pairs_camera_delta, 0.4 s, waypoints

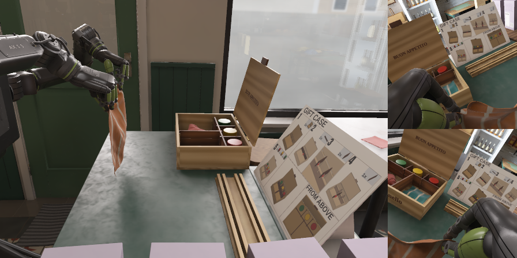R -242 -64 826, 7 77 64, 98 -18 10, 0, tips 16 39 125, 19 53 126, 6 45 63, -10 43 56, -22 42 51. L -258 -147 1008, 13 99 4, -99 13 6, 0, tips 13 -39 125, 17 -50 125, 6 -45 62, -10 -43 56, -22 -42 51. Base. Camera 1347, 4 -92 -38

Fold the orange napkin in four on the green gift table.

R: position x=+0 y=-6 z=-1 rotation rx=-1.0 ry=+0.8 rz=-0.2 thumb thumb_x=+1 thumb_y=+22 thumb_z=-8 index index_x=+1 index_y=-20 index_z=-9 middle middle_x=+0 middle_y=+0 middle_z=+1 ring ring_x=+0 ring_y=+0 ring_z=+0 little little_x=+0 little_y=+0 little_z=+0 | L: position x=+0 y=+0 z=+3 rotation rx=-0.1 ry=-0.7 rz=-0.2 thumb thumb_x=+4 thumb_y=-22 thumb_z=-8 index index_x=+4 index_y=+18 index_z=-8 middle middle_x=+0 middle_y=+0 middle_z=+0 ring ring_x=+0 ring_y=+0 ring_z=+0 little little_x=+1 little_y=+0 little_z=+0 | base forward=+0 left=+0 turn_left=+0.0
